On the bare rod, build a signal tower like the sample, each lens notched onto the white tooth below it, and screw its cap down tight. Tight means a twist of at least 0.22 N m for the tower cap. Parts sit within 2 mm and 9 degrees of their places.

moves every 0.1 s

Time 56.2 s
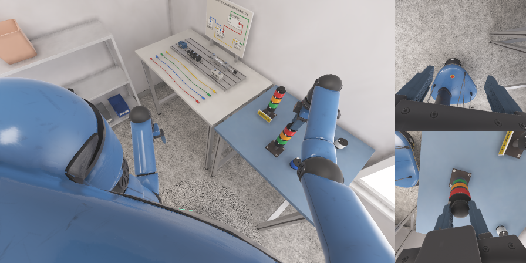C558 R609661361499600501544500590032e580612287 L446687352500600503595499531094e458653275

R500504500
R501503500
hold
hold
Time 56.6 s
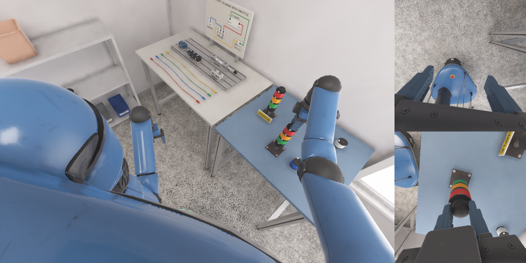C558 R609661361499600500543500590032e581612287 L447687352500600503595499531094e458653276

R501502500500523500500
R501502500500545500500
R501502500500551500500
R501502500500552500500
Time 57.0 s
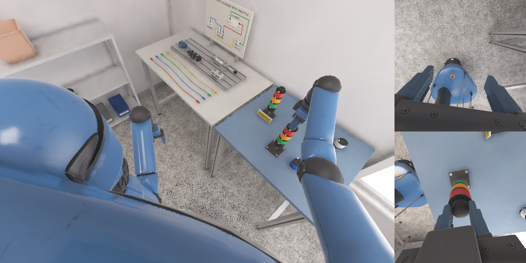C558 R609661361500600501583500556032e581613287 L447687352500600503595499531094e458653276

R501502500500553500500
R501502500500553500500
R501502500500552500500
R501502500500552500500
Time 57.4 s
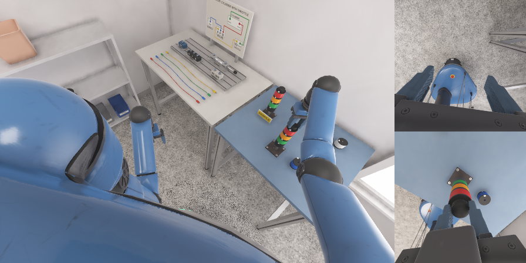C558 R609661361500600501599500489032e580613287 L447687352500600503595499531094e458653276

R501502500500553500500
R501502500500553500500
R501502500500553500500
R501502500500553500500
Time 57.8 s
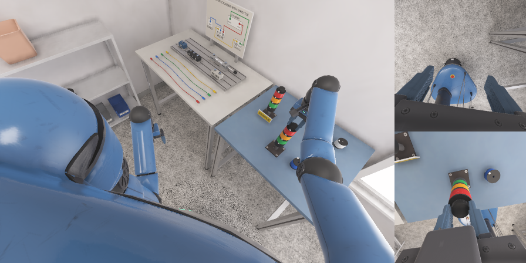C558 R609661361501600500553500415032e580613287 L447687352500600503595499531094e458653276

R501502500500552500500
R501502500500552500500
R501502500500553500500
R501502500500553500500
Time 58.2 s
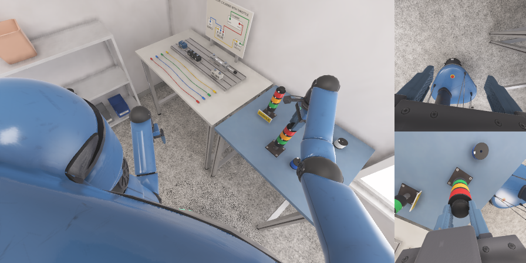C558 R609661361501600500476500403032e580612288 L447687352500600503595499531094e458653276

R501502500500553500500
R501502500500553500500
R501502500500552500500
R501502500500551500500
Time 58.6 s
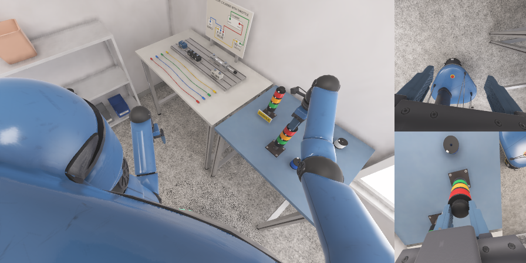C558 R609661361500600499419500441032e580612288 L447687352500600503595499531094e458653276

R501502500500547500500
R501502500500541500511
R501502500500530500500
R501502500500519500500
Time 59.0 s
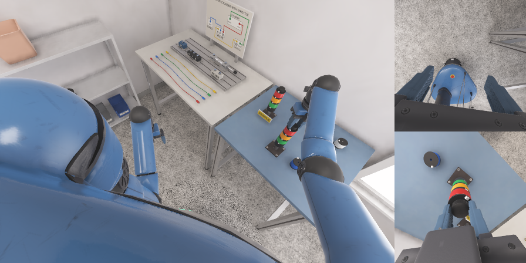C558 R609662361500600499400500507032e581612288 L447687352500600503595499531094e458653276

R501502500500510500500
hold
hold
hold
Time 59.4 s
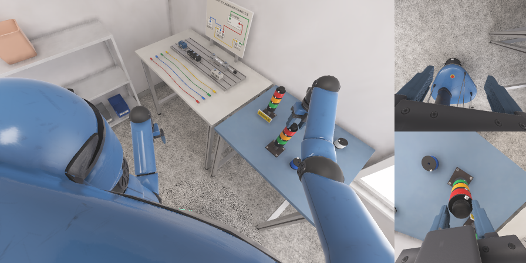C558 R609662361500600499401500516043e580612287 L446687352500600503595499531094e458653275

hold
hold
hold
hold
